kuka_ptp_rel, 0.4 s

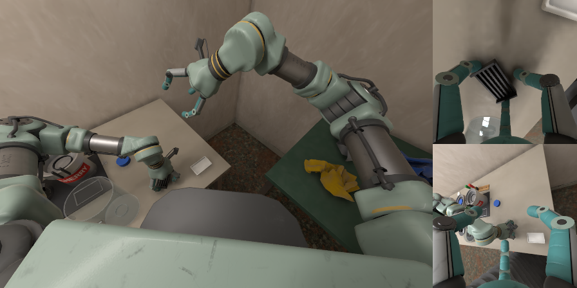R joints 84 14 -65 108 -123 80 -23, 460 150 1173, 16 72 -67, 11 -69 -72, 87, tips 0 -52 146, 45 26 146, -45 26 146. L joints 74 55 -109 131 -145 87 -33, 327 250 835, 0 1 -100, 1 -100 -1, 73, tips 0 26 146, 47 -26 147, -47 -25 147. Torso joints 419. Base. Camera 99 9 1444, 58 6 -81, 10 -100 0

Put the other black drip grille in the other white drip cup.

R: GRIP(88.1)
L: GRIP(56.0)
L: SET_thumb({thumb_x 0.0, thumb_y -2.4, thumb_z 0.0})
L: SET_middle({middle_x 0.3, middle_y -1.1, middle_z -0.9})
